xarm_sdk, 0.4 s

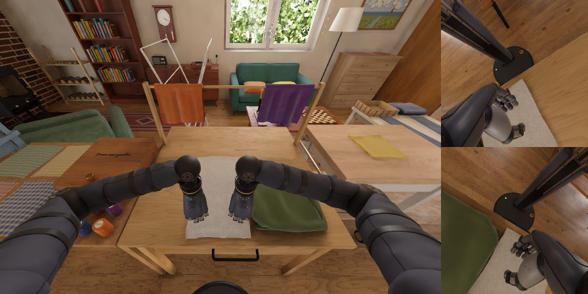R 406 -89 906, 50 -5 -86, -86 12 -50, 36, tips 15 21 124, 21 72 126, 4 73 125, -12 73 121, -27 75 109. L 407 101 906, 51 3 -86, 86 10 51, 36, tips 15 -21 124, 21 -72 125, 4 -72 125, -13 -73 122, -28 -75 110. Base. Head 0 41. Camera 134 0 1438, 75 0 -66, 0 -100 0
right.set_servo_cartesian([405.9, -88.9, 905.6, -149.7, 1.1, -97.2])
right.set_gripper_position(322)
right.move_thumb(14.9, 21.0, 124.3)
right.move_index(20.9, 72.1, 125.7)
right.move_middle(4.0, 72.6, 125.2)
right.move_ring(-12.5, 72.9, 121.4)
right.move_little(-27.3, 74.5, 108.8)
left.set_servo_cartesian([406.8, 101.2, 905.7, 149.6, 1.4, 95.8])
left.set_gripper_position(321)
left.move_thumb(15.2, -20.9, 124.1)
left.move_index(20.8, -72.3, 125.3)
left.move_middle(3.9, -72.1, 125.2)
left.move_ring(-12.7, -73.1, 121.9)
left.move_little(-27.6, -74.9, 109.5)
base.move(0.0, 0.0, 0.0)
head.move(0.0, 41.4)

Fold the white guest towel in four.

right.set_servo_cartesian([444.3, -89.4, 915.4, -153.9, 3.4, -113.9])
right.set_gripper_position(324)
right.move_thumb(15.1, 21.1, 124.3)
right.move_middle(3.5, 72.9, 125.1)
right.move_ring(-12.3, 72.9, 121.9)
right.move_little(-27.9, 74.5, 109.4)
left.set_servo_cartesian([445.4, 101.7, 914.4, 153.5, 3.4, 113.0])
left.set_gripper_position(319)
left.move_thumb(15.3, -20.8, 123.9)
left.move_middle(4.3, -72.6, 125.8)
left.move_ring(-12.5, -72.2, 121.6)
left.move_little(-27.6, -75.1, 109.5)
base.move(0.1, 0.0, 0.0)
